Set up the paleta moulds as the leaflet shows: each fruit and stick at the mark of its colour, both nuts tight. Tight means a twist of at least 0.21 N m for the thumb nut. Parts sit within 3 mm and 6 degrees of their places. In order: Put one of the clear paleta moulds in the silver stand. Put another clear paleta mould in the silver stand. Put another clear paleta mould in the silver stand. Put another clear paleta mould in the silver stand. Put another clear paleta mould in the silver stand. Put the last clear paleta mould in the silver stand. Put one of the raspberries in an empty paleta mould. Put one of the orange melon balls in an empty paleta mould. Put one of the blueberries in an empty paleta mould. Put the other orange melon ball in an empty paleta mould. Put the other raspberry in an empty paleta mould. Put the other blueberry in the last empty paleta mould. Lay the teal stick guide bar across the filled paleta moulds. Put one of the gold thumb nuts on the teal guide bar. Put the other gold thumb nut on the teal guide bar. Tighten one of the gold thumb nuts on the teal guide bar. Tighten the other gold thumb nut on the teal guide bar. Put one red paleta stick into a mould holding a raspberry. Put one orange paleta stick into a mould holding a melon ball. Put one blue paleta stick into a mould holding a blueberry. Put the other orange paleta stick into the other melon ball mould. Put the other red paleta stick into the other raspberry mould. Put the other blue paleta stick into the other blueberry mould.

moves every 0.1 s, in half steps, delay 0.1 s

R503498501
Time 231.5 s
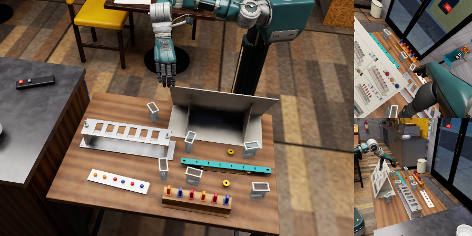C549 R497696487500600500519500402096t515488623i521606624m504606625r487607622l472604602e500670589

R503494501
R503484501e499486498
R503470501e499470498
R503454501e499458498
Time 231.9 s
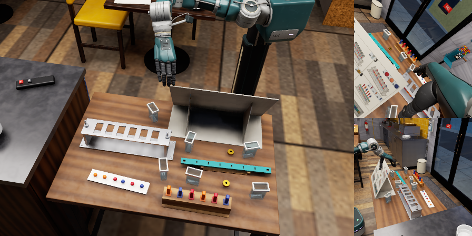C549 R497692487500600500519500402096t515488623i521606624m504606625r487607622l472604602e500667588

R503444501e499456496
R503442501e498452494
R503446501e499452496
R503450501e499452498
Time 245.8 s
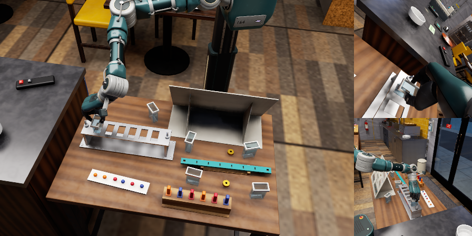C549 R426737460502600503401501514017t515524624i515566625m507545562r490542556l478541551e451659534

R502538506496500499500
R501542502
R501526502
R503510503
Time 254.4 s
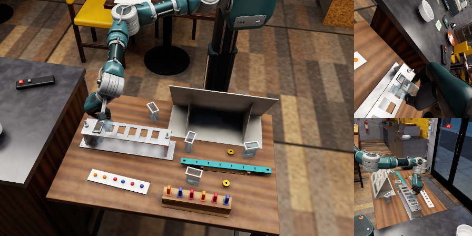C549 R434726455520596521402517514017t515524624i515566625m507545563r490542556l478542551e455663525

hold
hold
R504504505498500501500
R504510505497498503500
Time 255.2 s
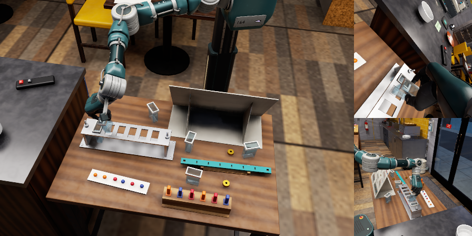C549 R434728455514597521402511513017t515524624i515567625m507545563r490543556l478542551e455663525

R524506496504500522500
R514506497500500513500
R505510507493500505500
R502516518486500503500
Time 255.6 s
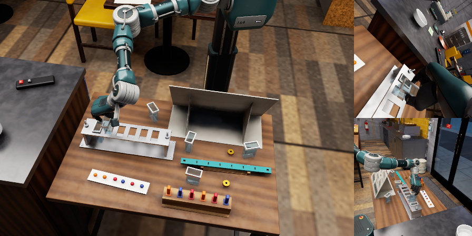C549 R437730454503598520401500513017t515524624i515567625m507545563r490543556l478542551e456664524

R504518522482500502500
R505520520482500502500
R506520517482500502500
R505522515482500502500
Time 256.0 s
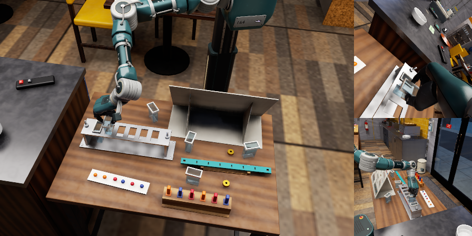C549 R437734457501600509401500513017t515524624i515567625m507545563r490543556l478542551e453661529

R503528514485500501500
R501534510490500501500
R502540506
R503542503
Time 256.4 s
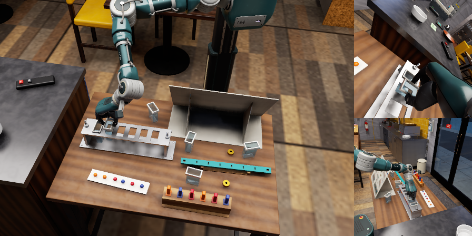C549 R437741459500600500401500513017t515524624i515567625m507545563r490543556l478542551e452660532

R503528503
hold
hold
hold
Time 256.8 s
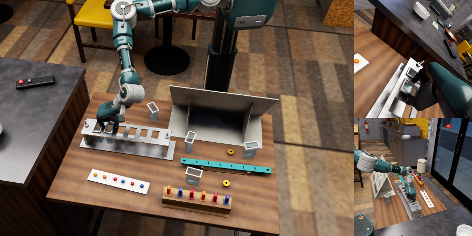C549 R437745459500600500401500513017t515523624i515567625m507545563r490543556l478542551e453662531

Rt500506499i501494499
R503500503t499500500i499500500
R505498502t500499500i500501500
R507494502t500498500i500502500
R509480501t500498500i500502500
R516464497498498501500t500497500i500502500
R536462483498492501500t500492500i500509500m500499504r500499504l500499503
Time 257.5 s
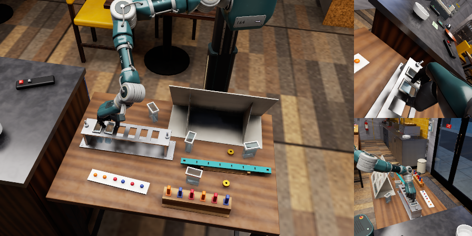C549 R439742458500600500401500513022t515521624i515570625m507545563r490543556l478542551e452661532

R563472467500484500500i500510500m500500506r500499503
R592484448500466500500m499500506r500498507l501498506
R612490439500448500500m499500506r500499504l500499503
R624494435500434500500m500499505
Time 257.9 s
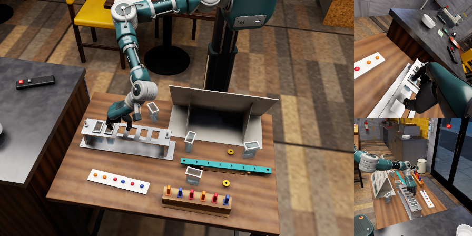C549 R456738449500600500400500491033t515514624i515580625m506544570r490541562l479540556e454664527

R624496435500430500500r500500502l500500502
R624500435500428500500m500500502
R625502433497428499500r500500502
R625504433497426499500r500500502l500500502e527522457
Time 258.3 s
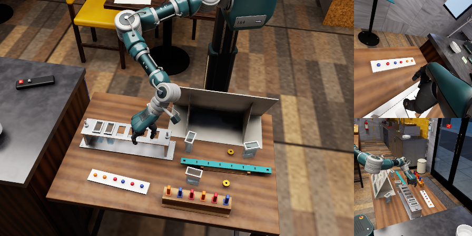C549 R477738437499600500414499449033t515513624i515580625m506543574r490541564l478539558e457668521

R625504433499426498500
R623506433500428500500l501500501
R622510436497432499500
R613512441497446499500
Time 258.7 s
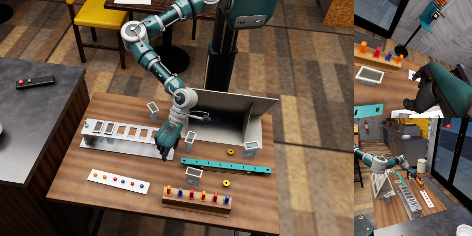C549 R506739421500600500455499411033t515513624i515580625m506544574r490541566l479539559e466675509

R600516448497462499500
R575520461499480498500e545520454
R548522475
R524512489
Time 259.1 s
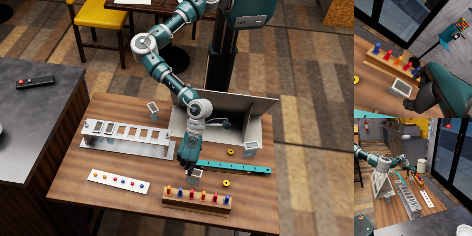C549 R522743412500600500472500404033t515513624i515580625m506544574r490541566l479539559e475679500

R508504499498500501500
hold
hold
hold
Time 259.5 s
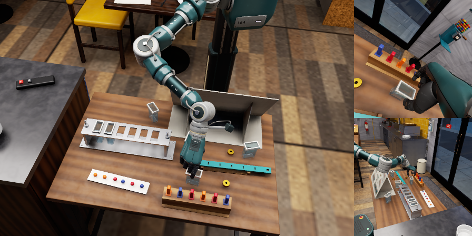C549 R523744412500600499472499404033t515513624i515580625m506544574r490541566l479539559e476680499

hold
R501512504t500505500i500495500
R501524504
R501530502t500505500i500495500
R503526501t500504500i500495500
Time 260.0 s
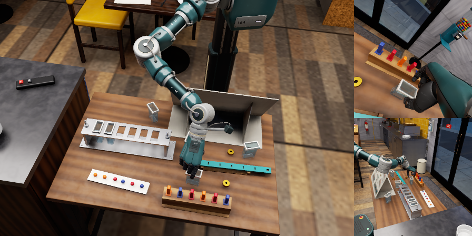C549 R523748412500600499472499404027t515518624i515576625m506544574r490541566l479539559e477682499

Rt500503500i500495500
R503504503t500503500i500494500
Rt500504500i500494500
Ri500494500
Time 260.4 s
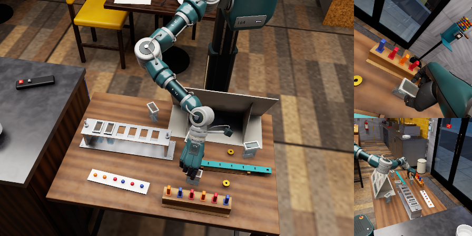C549 R523750412500600499472499404021t515521624i515570626m506544574r490541566l479539559e477683499

Rt500504500i500494500
R501494502t500502500i500497499
R499476504t500506499i501493498m500500498r500500499l500500499
R492454507500504500500t501511498i502489497m500500497r500500497l500500497
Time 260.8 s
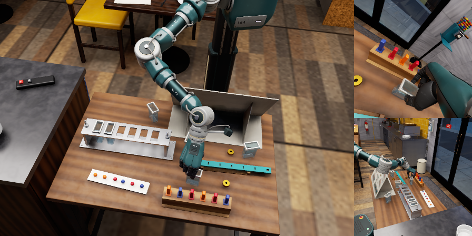C549 R523749412500600499472499404018t515522625i515567625m506544574r490541565l479539559e477682500

R472430518503516501500t501512497m500500497
R447418531505528502500t501513497i502488497m500500497r500500497l501500497
R422422544508546506500i501488497m500500497r500500497
R404432553513560506500m500500497l500500498e469462521
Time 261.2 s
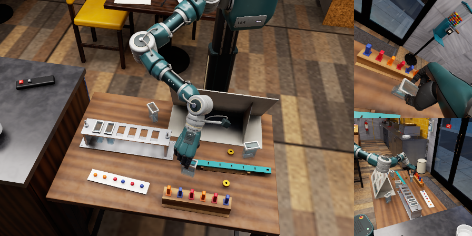C549 R513734417499600502454501411016t515524624i516567625m506544570r490541561l479540556e471676503

R393444559515568505500m500500497r500500497l500500498e470462523
R388454561516568503500
R385464564516570503500m500500497r500501497l500501498
R383466565515570501500
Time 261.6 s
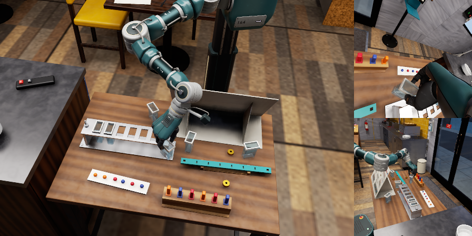C549 R493726428500599511423507437016t515524624i515567625m506544567r491540559l479540554e466671507

R381470565516570498500m500500497r499501498l500501498
R379476566516570497500
R379482566515568495500
R382488567513562495500m500501499r500501499l500501499
